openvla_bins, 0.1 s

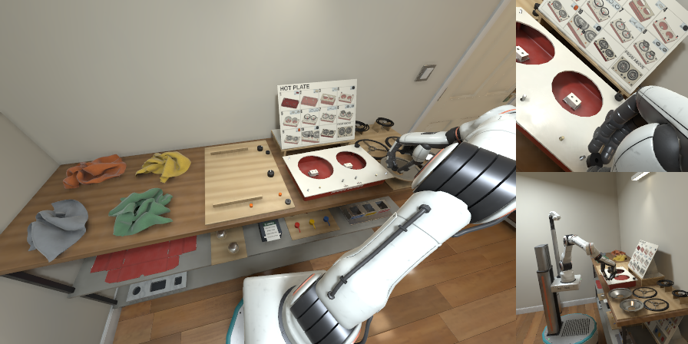R 585 -25 726, 1 71 71, -38 -65 65, 14, tips 20 46 177, 34 82 178, 9 79 179, -15 61 79, -31 59 72. Base. Head -5 45. Camera 622, 0 -71 -71

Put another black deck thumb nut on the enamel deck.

126 129 131 128 128 128 0 128 128 128 128 128 128 128 128 128 128 128 128 128 128 128 128 128 128 128 128
